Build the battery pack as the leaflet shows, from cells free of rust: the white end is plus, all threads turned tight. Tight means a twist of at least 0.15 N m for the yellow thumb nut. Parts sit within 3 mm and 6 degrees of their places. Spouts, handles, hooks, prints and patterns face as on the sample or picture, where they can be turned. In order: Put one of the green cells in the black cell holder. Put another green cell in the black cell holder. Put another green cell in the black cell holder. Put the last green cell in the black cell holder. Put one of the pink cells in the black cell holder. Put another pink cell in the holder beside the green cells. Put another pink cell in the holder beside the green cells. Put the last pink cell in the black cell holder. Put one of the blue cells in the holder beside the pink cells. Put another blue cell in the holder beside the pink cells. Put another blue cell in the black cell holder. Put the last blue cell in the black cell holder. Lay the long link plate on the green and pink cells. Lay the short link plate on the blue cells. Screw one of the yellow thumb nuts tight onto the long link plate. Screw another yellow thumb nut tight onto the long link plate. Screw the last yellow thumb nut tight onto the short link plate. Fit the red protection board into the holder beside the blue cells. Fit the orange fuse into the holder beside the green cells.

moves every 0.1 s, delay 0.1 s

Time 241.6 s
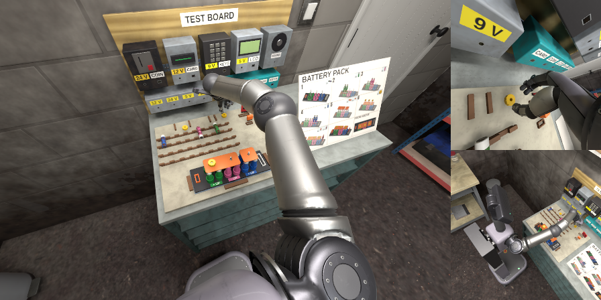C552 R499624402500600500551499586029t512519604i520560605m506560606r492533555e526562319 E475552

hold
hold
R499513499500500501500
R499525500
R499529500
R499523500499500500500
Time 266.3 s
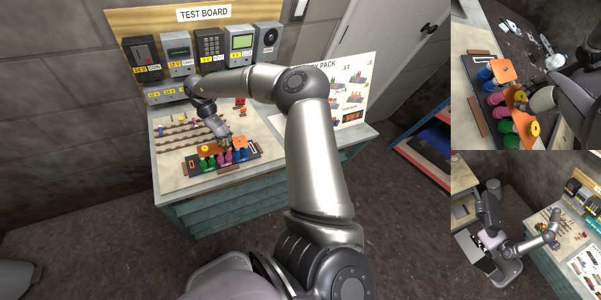C552 R497613341500600500559500420018t513525605i520555606m505554606r491536547e533546313 E475552

R500499501500578500500e546513500
R500499500500579500500e560519497
R500498500499579501500e568519491
R500498500499579501500
R500498500500579501500
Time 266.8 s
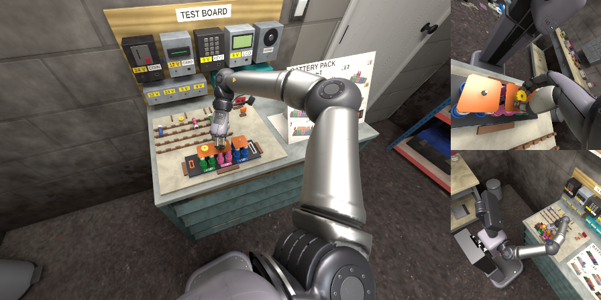C552 R497613342501600501462501408018t513525605i520556606m505554606r491536547e550552314 E475552

R500498500500579501500t501507498i499494499m500495498
R500498500500579501500
R499498499500578501500
R498499499501576502500t501506498
R498498499501562502500t500503499i500497499m500498499
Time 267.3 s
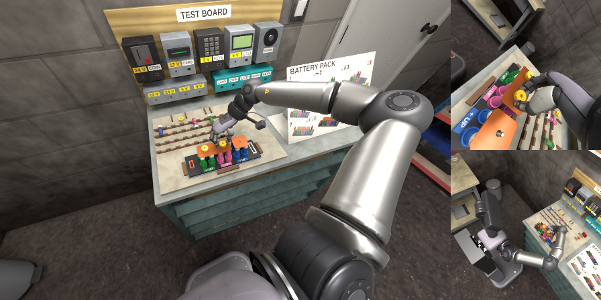C552 R497613342503600499401503486018t513525604i520556606m505554605r491536547e572551303 E475552

R499498499501541503500t500501500i500501500m500501500
R499498499500507502500t500499500i500503500m500502500
R499499500500473501500t501498500i500504500m500503500
R499499500500446500500t501497500i500505500m500504500
R499499500500431501500m500504500
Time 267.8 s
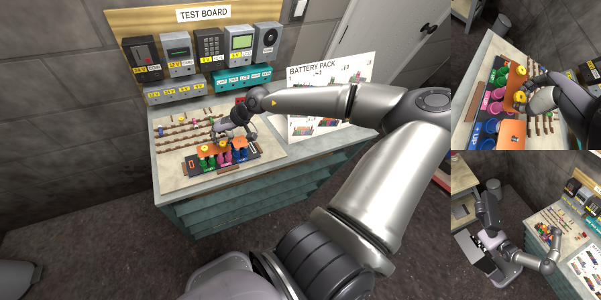C552 R497613342501600500401501513023t513521605i520559606m505557605r491536547e575547297 E475552

R499499499499425501500r500499502
R498498498499422502500i500499500m500501500r500498505
R497498498499421502500t499499500r500498506
R497499498499421502500r500499505
R498499498499421501500r500500503
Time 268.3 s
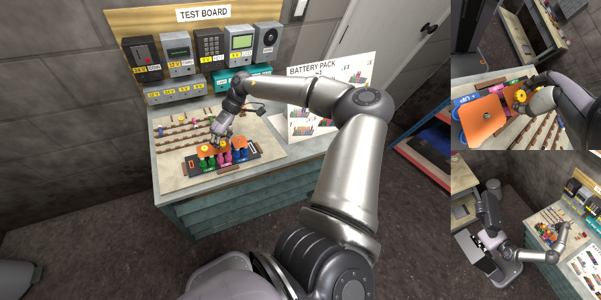C552 R497613342501600501435501424028t513520605i520560606m505560605r491534552e563554309 E475552

R498499498499422501500r500500502
R499499498499422500500
R499499498499422500500
R499499498499422499500e464489500
R499498498500422499500e467475493
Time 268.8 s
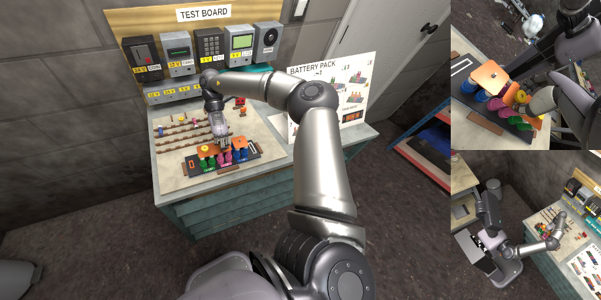C552 R497613342499600501532501405028t513519605i520560606m505560605r491534555e542555316 E475552

R499498498500422499500e472464486
R500498498500422499500
R501498498499423499500
R502499499499423499500
R501499499499422499500
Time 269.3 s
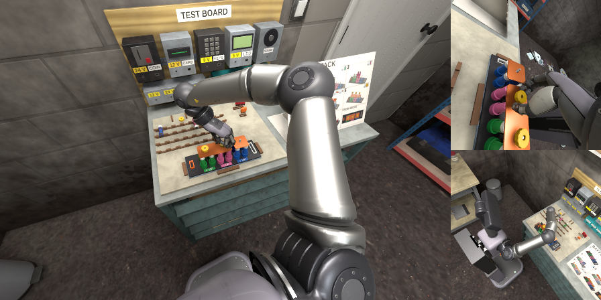C552 R497613342500600500599500488028t513519605i520560606m505560605r491534555e535543312 E475552

R500499499500422500500
R499498498500422500500
R499498498500422500500
R499499498500422500500
R499499499500422500500
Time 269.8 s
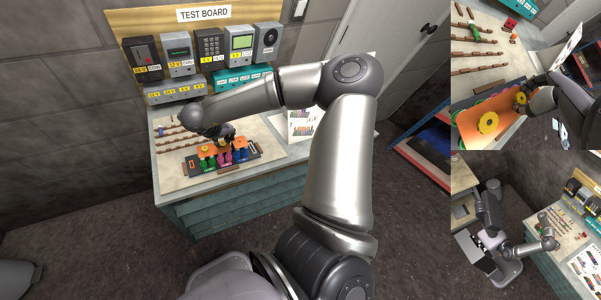C552 R497613342500600499569501573028t513519605i520560606m505560605r491534555e546539308 E475552

R499499499500422500500
R499499498501422500500e572537479
R499499498501424500500
R499499499502427501500
R499498500502436501500t500506500i500493500m500495500
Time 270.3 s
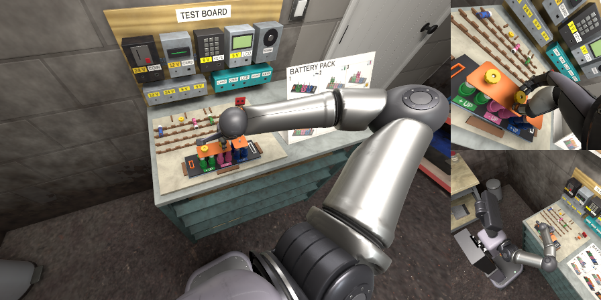C552 R497613341500600498474502597028t513519605i520560606m505560605r491534555e572548301 E475552

R499498501502456501500
R499498501502475501500t500506500i500493499m500495500
R499499500501489500500t500501499i500497499m500499500
Rt500506498i499496499m500499499
Rt500510497i499495499m500497499r500500498
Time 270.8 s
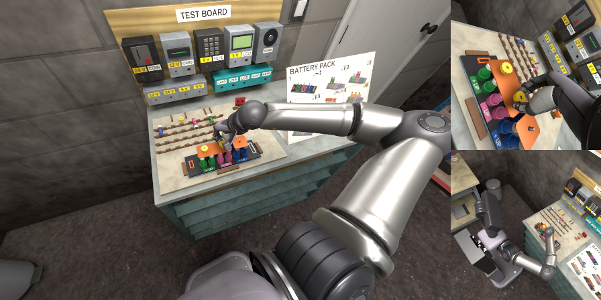C552 R497613342500600500432500573019t513522605i520554606m505555605r491534555e582557296 E475552

hold
R499499500i499494498r500500498
Rt500507499i499495499m500499500r500500498
R499499500500507500500r500500498
R499500499500525500500i500496499m500499499r500500498e492495505
R499500499500545500500r500500498
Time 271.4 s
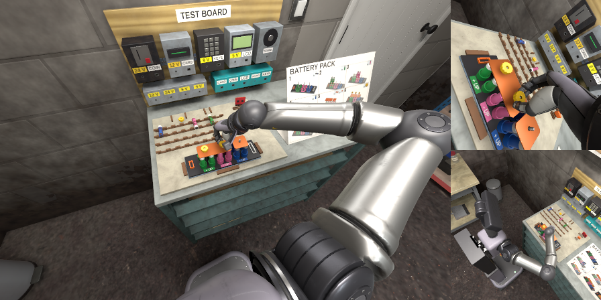C552 R497613342500600499437500577018t513523605i520554606m505554605r491534551e581556297 E475552

R499500499500561499500
R499499500501571500500e449464522
R499499500502576500500r500501499
R499499500502578500500t502507498i499495498m500497499
R499499500502578500500t502508498r500501499
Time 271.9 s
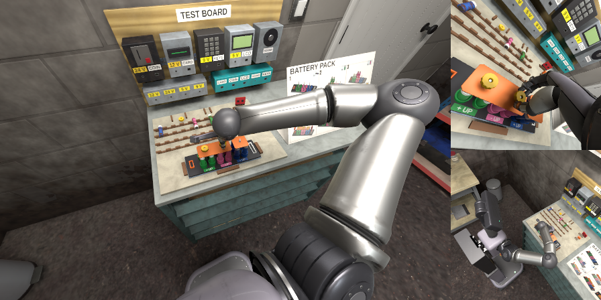C552 R497613341500600498509502600018t512524605i521554606m505554605r491535549e568547303 E475552

R499499500502578499500t502509497r500501498
R499499499502578499500i499496499
R499499499501578499500t503510498
R499499499501578499500
R499499499500578499500e460506507
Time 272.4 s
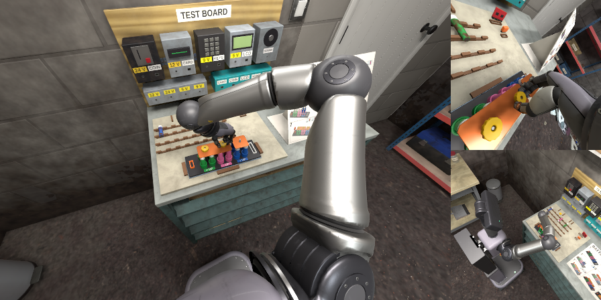C552 R497613341500600500594500534017t511523604i521553605m505554604r491536547e541541310 E475552

R499499499500578500500e466506505
R499499500500578500500
R499498500501578500500
R499499500501578500500t504509498
R499499500500578500500
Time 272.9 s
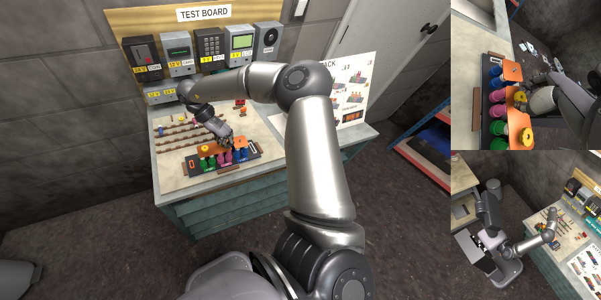C552 R497613341500600500583500445017t511524604i521553605m505554605r491536547e532544312 E475552

R499499500500578500500
R499499500500578500500e537513504
R499499500500578500500e553519502
R500499500499578500500e566525498
R500499500499578500500t503508498i498493498
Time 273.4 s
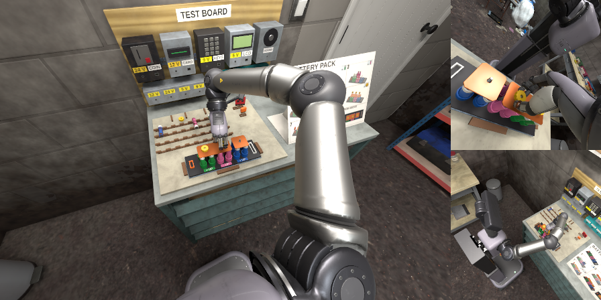C552 R497613342500600501496501400017t513525604i521554606m505554605r491536547e541549314 E475552

R500498500499578500500
R500498499500578500500
R500498499500579501500e561502468
R500499499500578501500
R499499499500577501500
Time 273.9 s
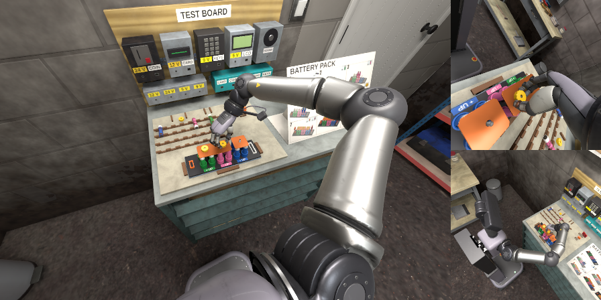C552 R497613342502600500412502453017t513525604i520555606m505555605r491536547e566553307 E475552

R498499499501573502500t502506499i499494499e523470465
R498498499501556502500t501502500i499498500m500499500
R499498500501533502500t501500500i500501500m500501500
R499499500500497501500t502499500i500503500m500502500
R499500500500465500500t503498500i500504500m500504500
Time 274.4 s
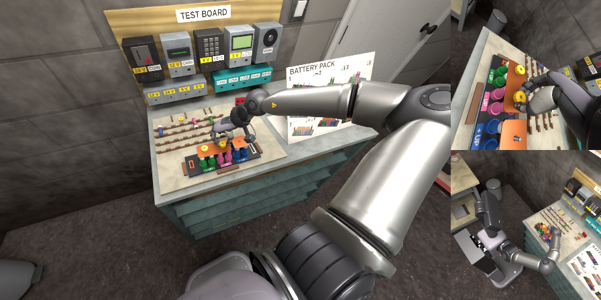C552 R497613342500600500404500527020t511523605i521555606m505555605r491536547e575545296 E475552

R500500499500442500500t502497500i500504500
R500499500500430501500t502498500m500501500
R499498499499426501500i500502500r500499502
R498498499499424502500t500499500m500501500r500499504
R497498498499424501500i499500499m500501500r500499504
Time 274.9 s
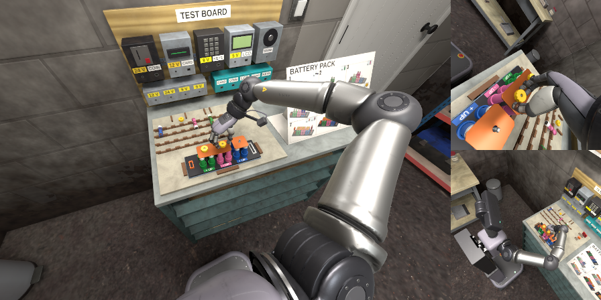C552 R497613342502600501411502454026t513520605i521560606m506558605r491535548e570553304 E475552

R497499498499424501500r500499505
R498499498499424501500r500499504
R498499498499424500500
R499499498499424500500r500500502
R499499498499424499500
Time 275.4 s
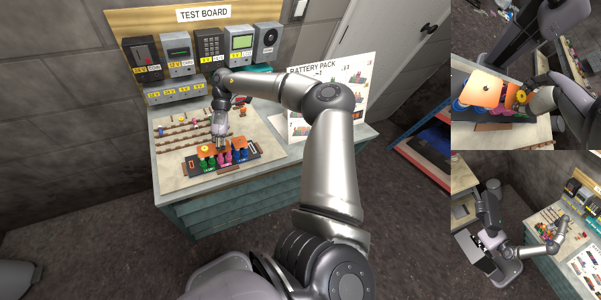C552 R497613342500600501502501400027t513520605i520559605m506559605r491534555e546555315 E475552

R499499498499424499500e465492501
R499499498499425499500e468476492
R500498498500425499500e472465486
R500498498500425499500
R501498499499424499500
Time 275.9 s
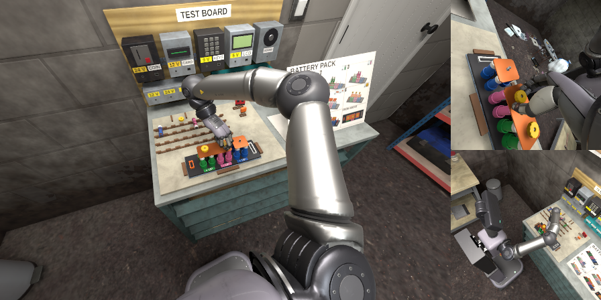C552 R497613341500600501579501439027t513520605i520559605m506559605r491534556e535549315 E475552

R501499499499424499500
R501499499499424499500
R500499499500425500500
R499498498500425500500
R499498498500425500500
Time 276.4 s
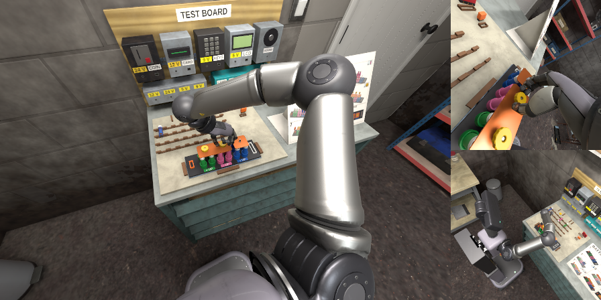C552 R497613342500600500594500534027t513520605i520559605m506559605r491534556e538541310 E475552

R499499498500424500500
R499499499500426499500t500504499i500498500m500497500
R499499498501443499500t500506499i500497500m500495500
R499499498501464499500t499503500i500497500
R499499499t499499500i500497500m500495500
